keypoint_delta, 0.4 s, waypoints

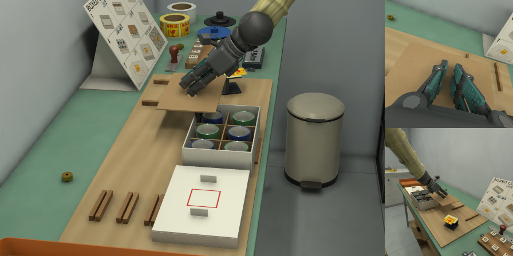R -21 695 1546, -71 69 13, 17 0 98, 17. Base. Camera 1614, -1 47 88, 100 3 0

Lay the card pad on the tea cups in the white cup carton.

R549502392503500516497500483 B500500500
